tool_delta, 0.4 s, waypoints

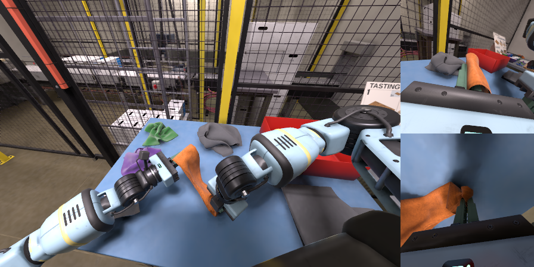R 67 476 182, -5 100 7, 60 9 -79, 4. L -47 374 328, 77 -5 63, 64 1 -77, 4. Base. Head -14 40. Camera 519, 0 65 76, 100 0 0

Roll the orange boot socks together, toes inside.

R503491510500499500498 L500500500500500500496 B500500500
